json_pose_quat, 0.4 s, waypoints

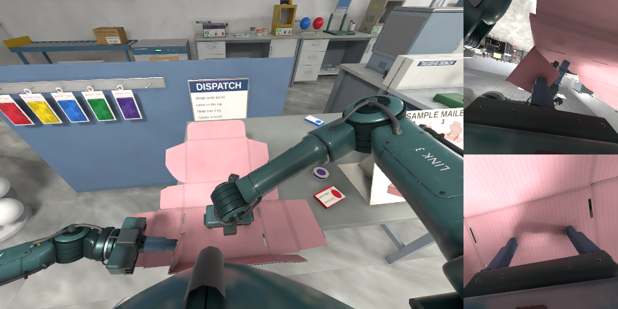R 358 -26 817, 26 0 -97, -2 -100 0, 100. L 294 119 866, -2 -96 -26, 100 -2 0, 0. Base. Head -6 42. Camera 111 -9 1317, 74 -8 -67, -11 -99 0
{"right": {"position": [0.358, -0.026, 0.817], "rotation": [0.001, 0.991, -0.008, 0.131], "gripper": 0.100}, "left": {"position": [0.294, 0.119, 0.866], "rotation": [0.423, 0.568, 0.556, -0.434], "gripper": 0.000}, "base": [0.000, 0.000, 0.000], "head": [-0.106, 0.734]}

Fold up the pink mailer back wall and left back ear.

{"right": {"position": [0.357, -0.027, 0.805], "rotation": [0.003, 0.993, -0.006, 0.119]}, "left": {"position": [0.314, 0.176, 0.875], "rotation": [0.424, 0.568, 0.556, -0.435]}}
